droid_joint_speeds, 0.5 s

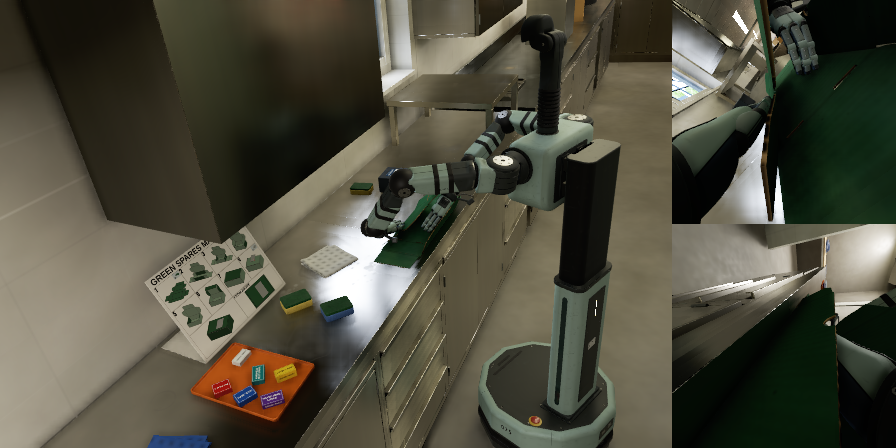R joints 88 8 60 96 10 9 -133, 435 142 911, 48 24 -84, -38 92 4, 81, tips 11 -13 102, 18 92 103, 3 92 105, -10 92 101. L joints 100 50 12 76 -39 -39 -91, 484 304 892, 9 -29 -95, -35 89 -30, 21, tips 36 -91 62, 22 -120 82, 3 -129 86, -15 -122 82. Torso joints 813. Base. Camera -849 1483 1975, 72 -50 -48, -62 -77 -14

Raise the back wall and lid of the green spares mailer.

[0.00, 0.00, 0.00, 0.01, 0.00, 0.01, 0.00, 0.05, 0.003, 0.000, 0.000, -0.001, -0.002, 0.002, 0.000, 0.000, 0.000, 0.000, 0.000, 0.000, 0.01, 0.00, -0.01, 0.00, 0.00, 0.00, 0.00, 0.60, 0.017, 0.010, 0.000, 0.002, -0.002, -0.001, 0.000, 0.000, 0.000, 0.000, 0.000, 0.000, 0.000, 0.000, 0.000, 0.000]
